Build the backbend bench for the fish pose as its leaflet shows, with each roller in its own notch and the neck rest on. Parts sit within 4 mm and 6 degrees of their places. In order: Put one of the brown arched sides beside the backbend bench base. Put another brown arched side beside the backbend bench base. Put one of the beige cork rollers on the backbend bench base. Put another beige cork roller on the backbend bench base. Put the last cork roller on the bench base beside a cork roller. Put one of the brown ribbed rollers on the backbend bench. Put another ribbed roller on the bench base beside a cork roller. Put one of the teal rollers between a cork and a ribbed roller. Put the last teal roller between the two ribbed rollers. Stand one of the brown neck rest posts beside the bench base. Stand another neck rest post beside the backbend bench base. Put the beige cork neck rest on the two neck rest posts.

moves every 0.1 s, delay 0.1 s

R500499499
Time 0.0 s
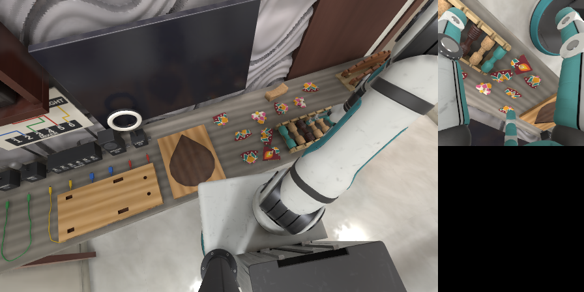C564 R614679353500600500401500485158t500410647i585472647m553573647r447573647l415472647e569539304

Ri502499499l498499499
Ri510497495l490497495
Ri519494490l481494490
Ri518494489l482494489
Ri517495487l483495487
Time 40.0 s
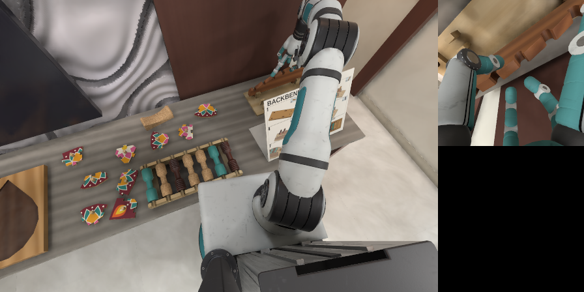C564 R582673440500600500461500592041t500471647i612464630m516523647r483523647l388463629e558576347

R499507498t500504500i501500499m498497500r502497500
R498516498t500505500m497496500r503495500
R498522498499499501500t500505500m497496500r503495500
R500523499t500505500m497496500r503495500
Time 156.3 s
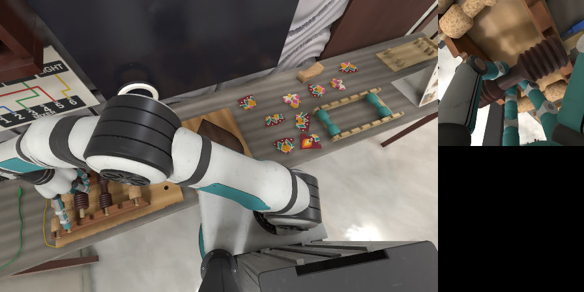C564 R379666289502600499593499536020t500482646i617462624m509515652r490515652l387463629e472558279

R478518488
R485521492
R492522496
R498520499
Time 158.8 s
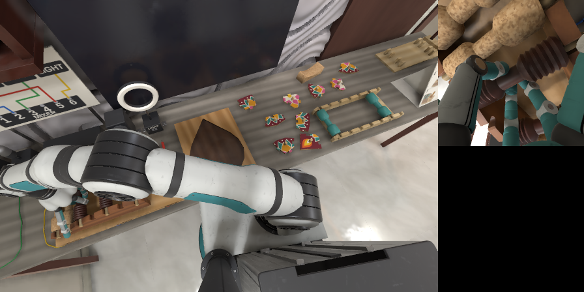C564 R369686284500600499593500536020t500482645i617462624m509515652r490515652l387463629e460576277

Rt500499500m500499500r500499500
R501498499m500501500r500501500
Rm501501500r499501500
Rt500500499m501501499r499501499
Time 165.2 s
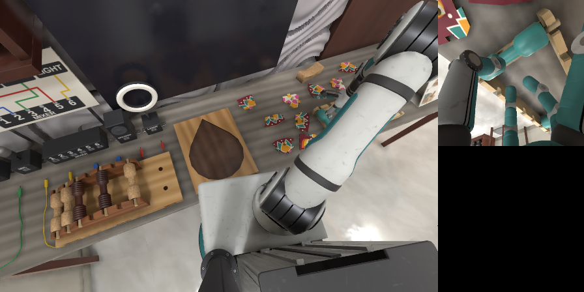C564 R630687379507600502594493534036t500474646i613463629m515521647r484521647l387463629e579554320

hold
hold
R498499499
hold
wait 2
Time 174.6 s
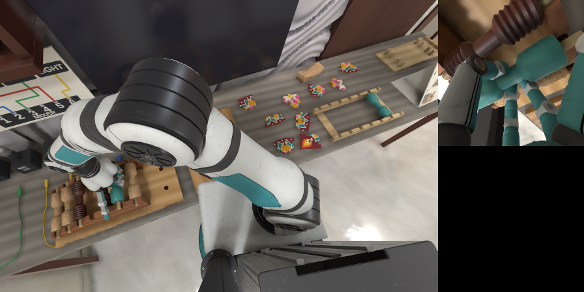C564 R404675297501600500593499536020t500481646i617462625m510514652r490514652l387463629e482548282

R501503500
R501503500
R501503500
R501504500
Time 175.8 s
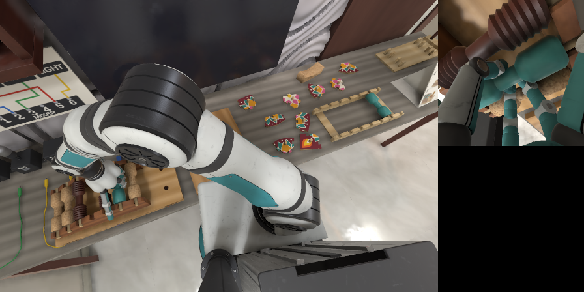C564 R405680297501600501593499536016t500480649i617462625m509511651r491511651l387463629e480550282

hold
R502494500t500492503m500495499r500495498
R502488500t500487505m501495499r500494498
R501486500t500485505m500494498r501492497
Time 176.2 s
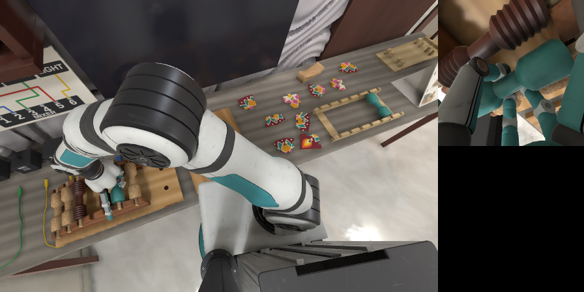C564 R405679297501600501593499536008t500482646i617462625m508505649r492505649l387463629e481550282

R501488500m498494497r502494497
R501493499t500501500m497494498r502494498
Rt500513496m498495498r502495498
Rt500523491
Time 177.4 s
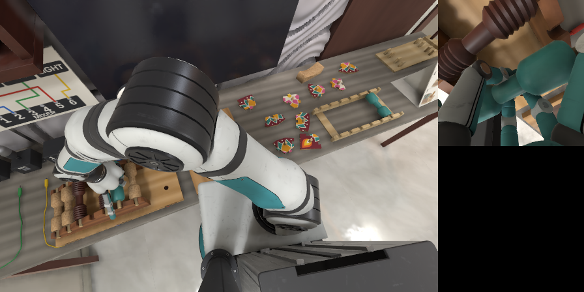C564 R407677298497599511594499534000t500492642i617462625m507502648r493501648l387463629e484546280

hold
R498502499496499501500
R495507498492498501500
R495510499493498500500
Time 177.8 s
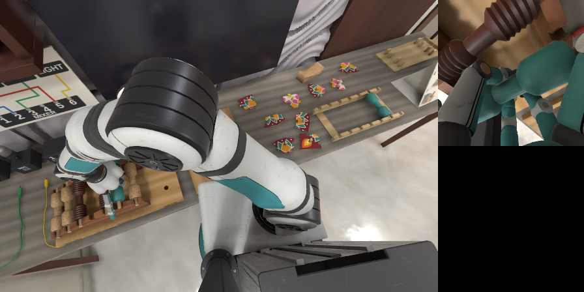C564 R406678298496600508593501536000t500492642i617462625m507502648r493501648l387463629e484546280

R497510499495499500500
R500505499
hold
hold
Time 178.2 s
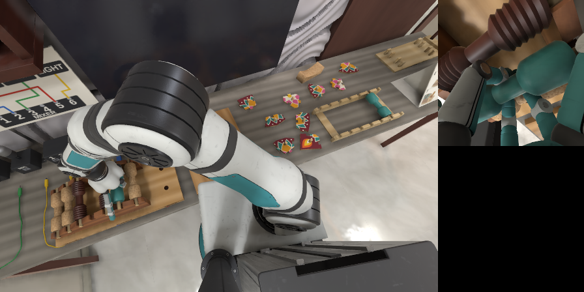C564 R405682297496600502593503537000t500492642i617462625m507502648r493501648l387463629e481549282

hold
R500499500
R500500499
R500502499499499500500
R500503499
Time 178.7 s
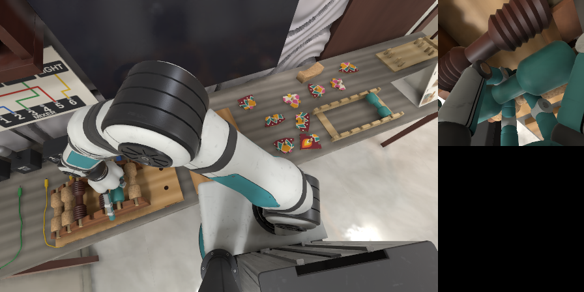C564 R405682297496600502593503537000t500492642i617462625m507502648r493501648l387463629e481549282

R501502500
R501500500
hold
hold
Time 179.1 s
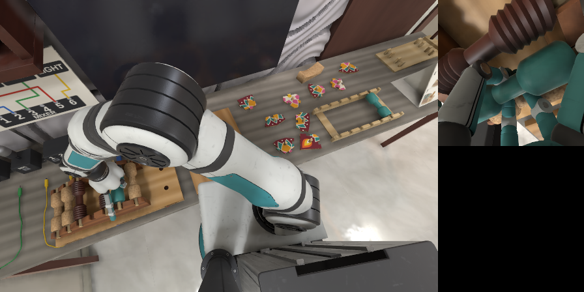C564 R405683297496600501593504538000t500492642i617462625m507502648r493501648l387463629e480550282

Rt500488499m504507502r496507502
hold
Rt500488499m504507502r497507502
Rt500486499m504507501r496507501
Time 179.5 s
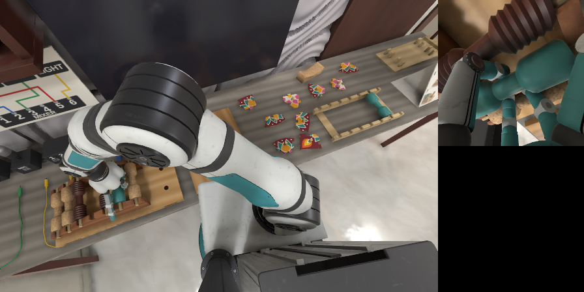C564 R405683297496600501593504538012t500481641i617462625m509507650r491506649l387463629e480550282

Rt500493501m505506501r495506501
Rt500498503m503502500r495504500
R500500499t500505505m500497499r499499499
Rm497493498r501495499
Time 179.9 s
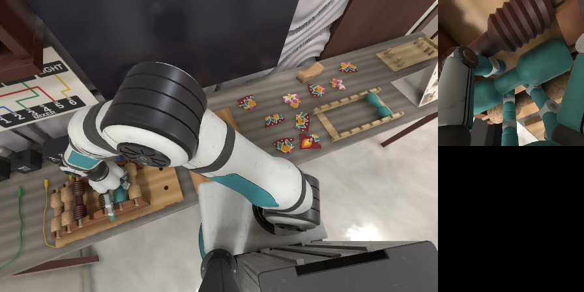C564 R404683297495600501593504538023t500476642i617462625m513512650r487512650l387463629e480550282

Rm496492498r503492498
Rt500501501m497492498r503492498
Rm496492498r504491498
Rm496492497
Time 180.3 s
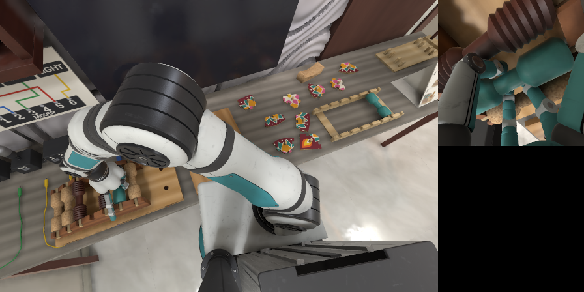C564 R405683297496600501593504538014t500480645i617462625m510507650r490507649l387463629e480550282

Rm498495497r501496498
Rm500499499r500500499
R500497499m501502500r499502500
R500496500t500499500m502502500r498502500
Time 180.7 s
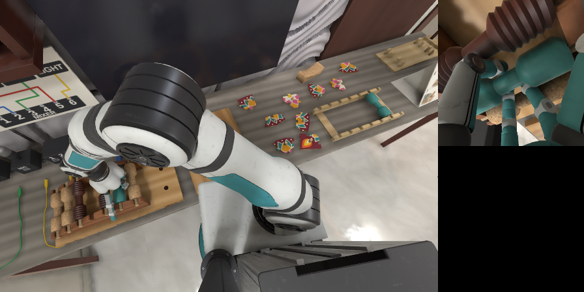C564 R405683297496600501593504538013t500480646i617462625m509507650r491506649l387463629e480550282

R501495500t500498500r498501500
R502495500t500498500m502501499r498501499
R502494500t500496500m503502499r497502499
R501494500t500493500i499500501m504506498r496507498
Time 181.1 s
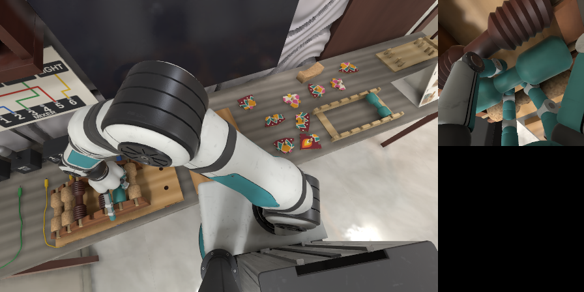C564 R405682297496600501593504538018t500477646i617462625m511509650r489509649l387463629e481549282

R501493500t500492500i498501502m505510496r495511497
R501490500t500494501i497501503m505512496r495513497
R501487499t500498501m503510497r497509498
R501483499m500503501r500502501
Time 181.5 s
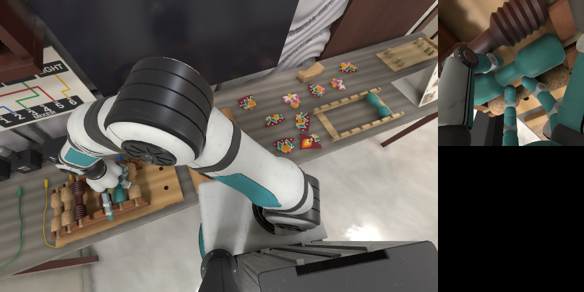C564 R405678297496600501593504538038t500469646i614463628m516520645r484520645l387463629e483548282

R501482500t500502500i499500501m498499502
R502488500500500499500t500502500m498497501r502497501
Rt500503500
Rt500503500
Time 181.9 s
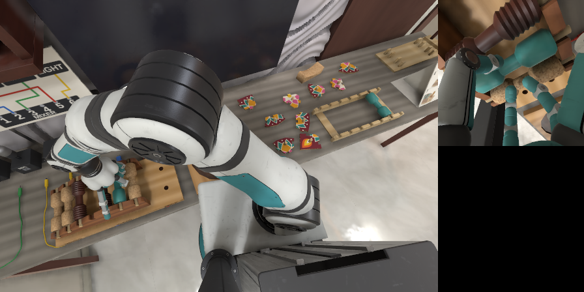C564 R405673297496600501593503538037t500471647i613463628m515521646r485520647l387463629e485546282

Rt500503500
R502499501m501501500r499501500
R509499504
R518500508
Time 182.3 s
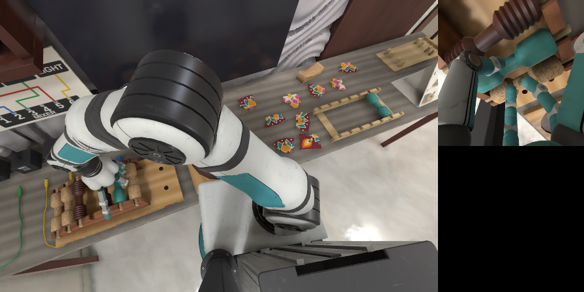C564 R406673298496600501593503538034t500474647i613463629m515520646r485520647l387463629e486546282

R530501514
R540501520
R546502523
R548503524
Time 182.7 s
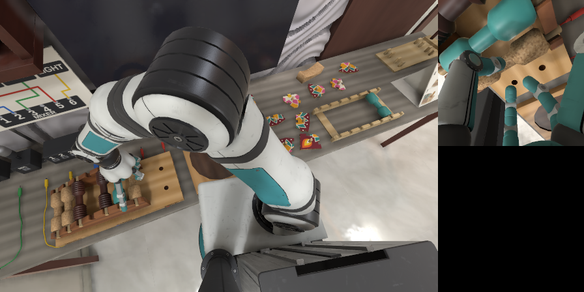C564 R420674305496600501593503538035t500474647i613463629m515521646r485520647l387463629e492541284

R549503524501501499500
R550502524
R550502524
R549502524500500499500
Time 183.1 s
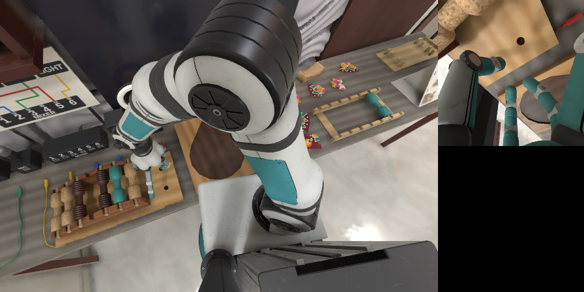C564 R441675315496600501593503537035t500474647i613463629m515521646r485521647l387463629e503536286

R549502524500500498500
R550502524
R549502525501500499500
R549502525
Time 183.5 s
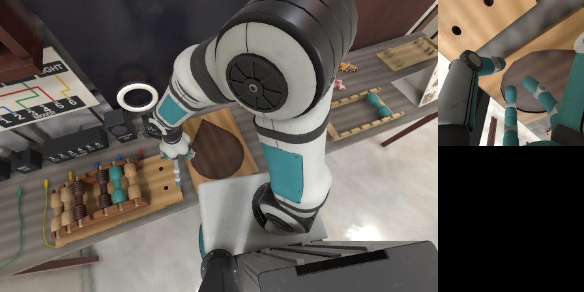C564 R462676326498600501593502537035t500474647i613463629m515521646r485521647l387463629e513533289

R549503524501500498500
R550503524
R550502524
R550502523501501498500
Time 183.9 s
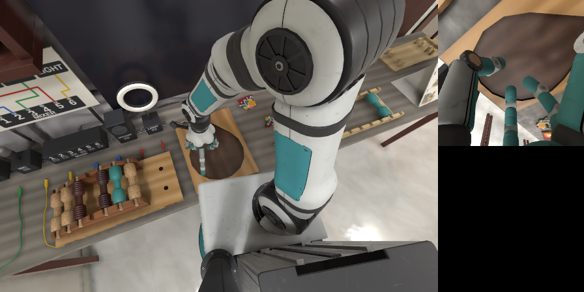C564 R484678337499600501593501537035t500474647i613463629m515521646r485521647l387463629e521531291

R551502522
R551502521
R551502520501500498500
R552503520
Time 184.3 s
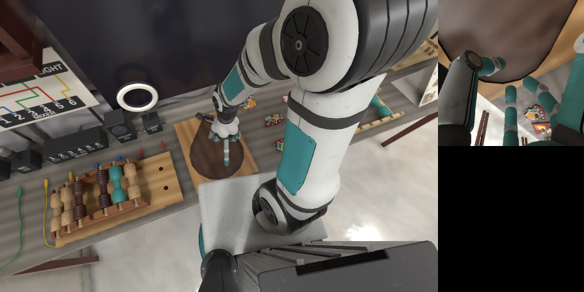C564 R506679346500600501593500536035t500474647i613463629m515521646r485521647l387463629e527531294

R552503519
R552502519
R553502518501500498500
R554502516
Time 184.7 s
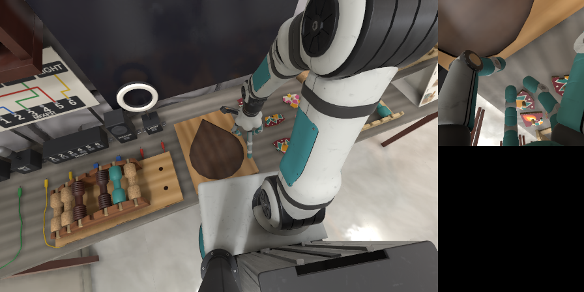C564 R528680354500600502593499536035t500474647i613463629m515521646r485521647l387463629e534531299

R553502515500501498500
R553503515500501498500
R554503515501500498500
R554502515501500498500
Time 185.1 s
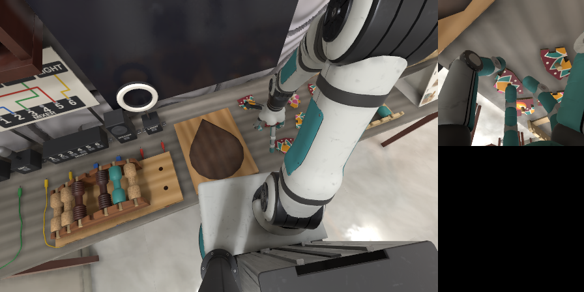C564 R552682360502600502594498535035t500474647i613463629m515521646r485521647l387463629e542533304

R554502515
R554502515500500498500
R553502515
R553503515500501498500
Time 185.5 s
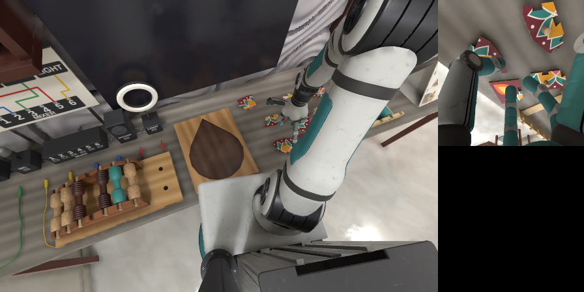C564 R575683367503600502593496535035t500474647i613463629m515521646r485521647l387463629e552537309

R554503514
R554502514501500498500
R553502514501500498500
R552502514
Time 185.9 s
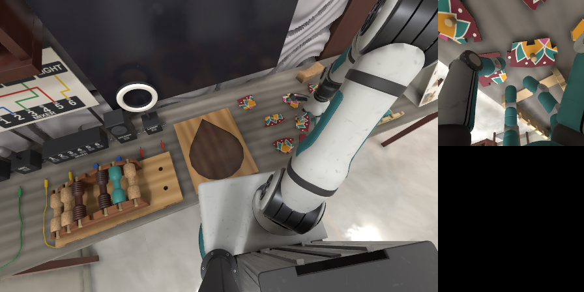C564 R598685373505600503594495535035t500474647i613463629m515521646r485521647l387463629e562542314

R553502514500500498500
R553502513
R552502513
R552502513501501498500
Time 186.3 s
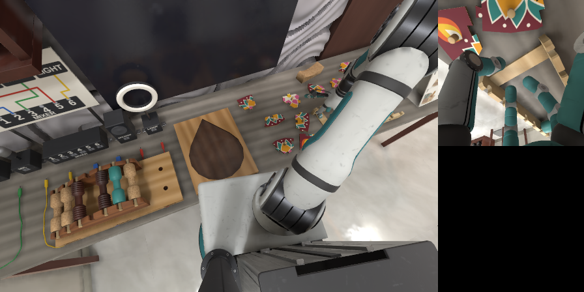C564 R625686380506600502594494535035t500474647i613463629m515521646r485521647l387463629e576553320

R552502513
R552502513
R551502513
R548502512
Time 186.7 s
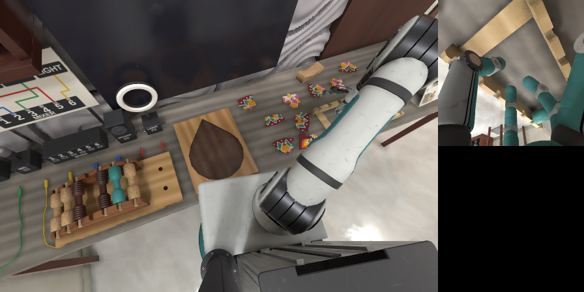C564 R645687385507600503594493534035t500474647i613463629m515521646r485521647l387463629e585561323

R541501510
R534500508
R525500506
R516500504
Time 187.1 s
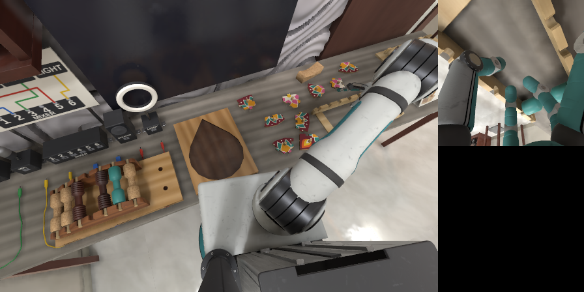C564 R662688390507600503594493534035t500474647i613463629m515521646r485521647l387463629e594574325

R507499502
hold
R500498499
hold
hold
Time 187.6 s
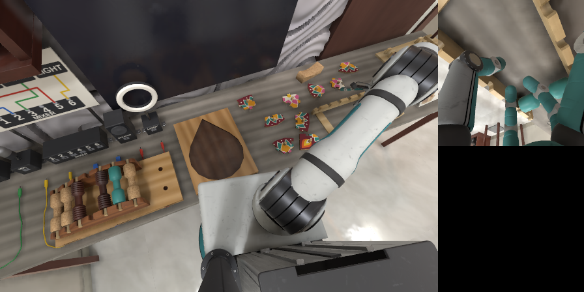C564 R666688391507600503594492534035t500474647i613463629m515521646r485521647l387463629e596578326

R499499499
R498499499
R497499499
hold
hold
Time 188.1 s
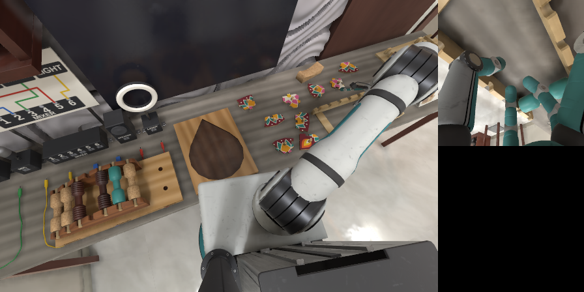C564 R665689391508600503594492534035t500474647i613463629m515521646r485521647l387463629e596578326

hold
B501497500
B503487500
R500499499 B506472500
R502500499500500500500 B510459500
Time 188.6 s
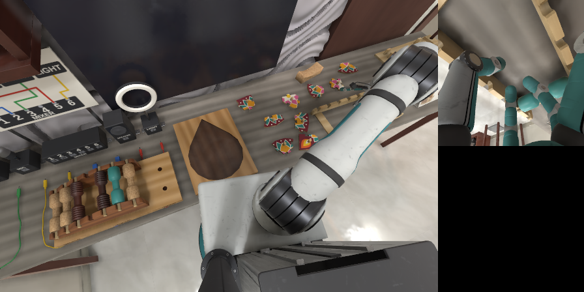C564 R666688391508600503594492534035t500474647i613463629m515521646r485521647l387463629e597578327

B512450500
B512447500
B512449501
B510457500
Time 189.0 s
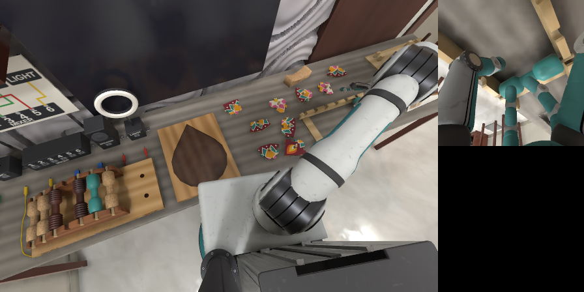C564 R665689391508600503594492534035t500474647i613463629m515521646r485521647l387463629e595578326

R498498499 B507469500
B504484500
hold
hold
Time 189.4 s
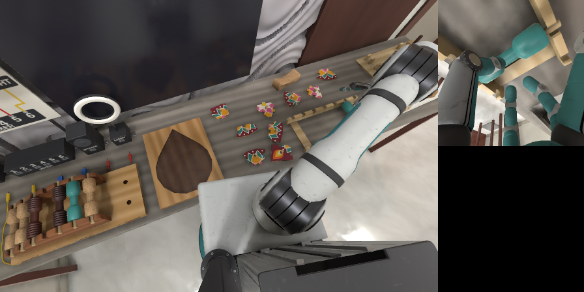C564 R664689390507600503594492534035t500474647i613463629m515521646r485521647l387463629e594577325

hold
hold
hold
hold
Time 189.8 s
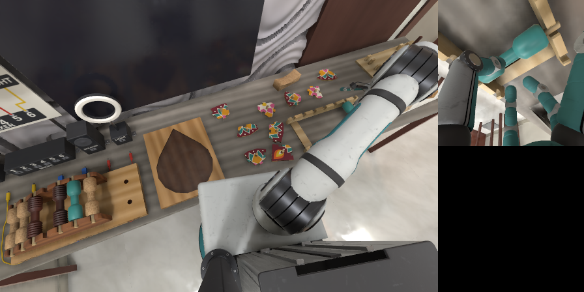C564 R665688391508600503594492534035t500474647i613463629m515521646r485521647l387463629e596578326

hold
R499500499
R499508498
R500516498
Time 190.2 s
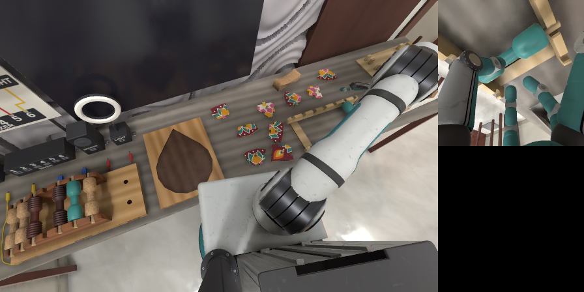C564 R665689391508600503594492534035t500474647i613463629m515521646r485521647l387463629e596579326

R500521498
R500523499
R500521499500499499500
R499516499
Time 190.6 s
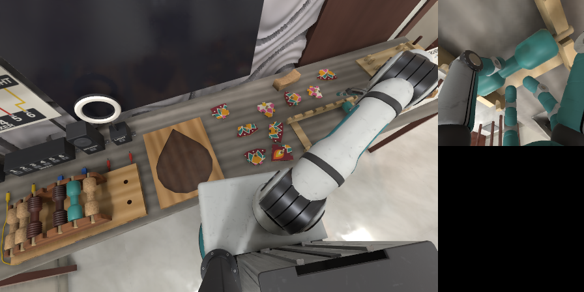C564 R665698390508600503594492534035t500474647i613463629m515521646r485521647l387463629e597583328

R499508499
hold
hold
hold
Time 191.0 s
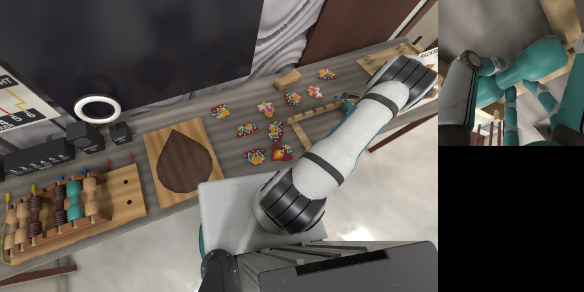C564 R665703390508600503593491535035t500474647i613463629m515521646r485521647l387463629e598586328

R499499499
Rt500507500i501500498m495493500r505494500
hold
Rt500506500i500500499m495493500r505494500
Rt500504500i499500501m495493500r505493500
Rt500505499m496493500r504493500
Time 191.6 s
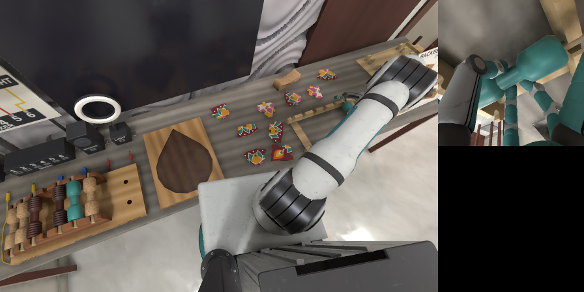C564 R665703390508600503593491535024t500479647i612464629m511516647r489516647l387463629e598586328

Rt500507497m496493499r503492499
Rt500509496m497492499r503492499
Rt500511494m498491499r502491499
Rt500512493r502490498
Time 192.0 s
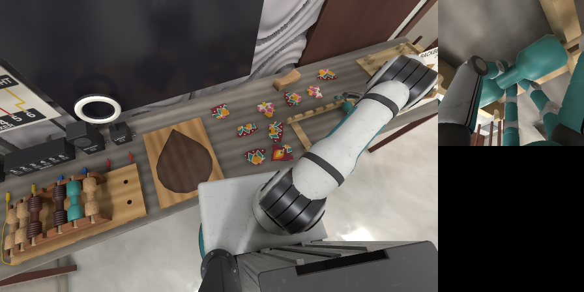C564 R665703390508600503593491535021t500480648i612463629m510515650r490515650l387463629e598586328

Rt500512492m497488496r503488496
hold
hold
hold
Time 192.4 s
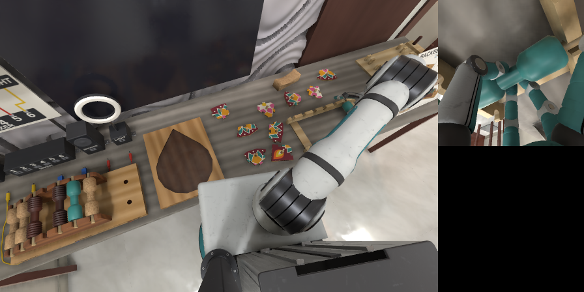C564 R665703390508600503593491535020t500482646i612463629m510515652r490515652l387463629e598586328

R499485499
R498473499
R493470498
R484477495
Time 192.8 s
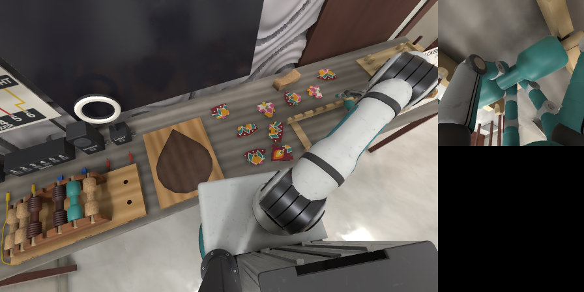C564 R665697390508600503593491535020t500481645i612463629m510515652r490515652l387463629e597582327

R472482493
R462486491
R455489489
R450492487500501499500
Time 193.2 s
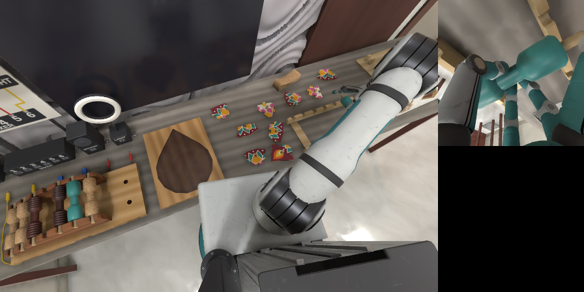C564 R654690388509600503593491535020t500481645i612463629m510515652r490515652l387463629e590569325

R449494487
R449496487501500499500
R449497487501500499500
R448497487500500499500
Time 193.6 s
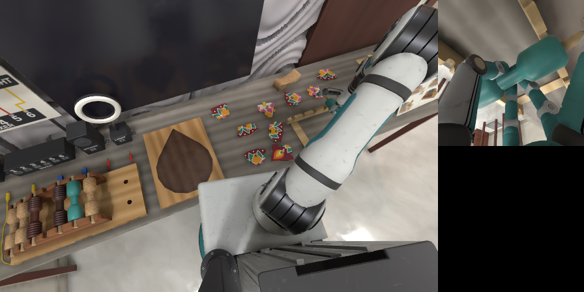C564 R632688383511599504593489534020t500481645i612463629m510515652r490515652l387463629e579556322

R448497487500500499500
R449498487500500499500
R449498487501500499500
R449498487501500499500
